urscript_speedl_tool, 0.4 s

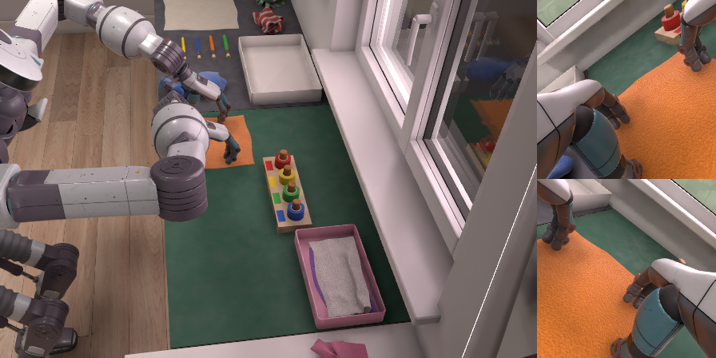R -116 1267 1415, 0 100 0, 96 0 27, 66, tips 21 15 153, 30 101 155, 5 101 154. L -150 1266 1611, 0 100 0, -100 0 -7, 66, tips 21 -15 153, 30 -101 155, 6 -101 154. Base. Camera 1287, 3 69 72, 100 -4 0

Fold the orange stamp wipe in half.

speedl(in_tool([0.000, 0.000, 0.000, 0.00, 0.00, 0.00]), a=5) # right
rq_move(138) # right
set_thumb([0.002, 0.015, 0.000]) # right
set_index([0.000, -0.012, 0.000]) # right
set_middle([0.000, -0.013, -0.001]) # right
speedl(in_tool([0.000, 0.000, 0.000, 0.00, 0.00, 0.00]), a=5) # left
rq_move(134) # left
set_thumb([0.000, -0.011, 0.001]) # left
set_index([0.002, 0.010, 0.000]) # left
set_middle([0.000, 0.012, 0.000]) # left
set_base([0.000, 0.000, 0.000])
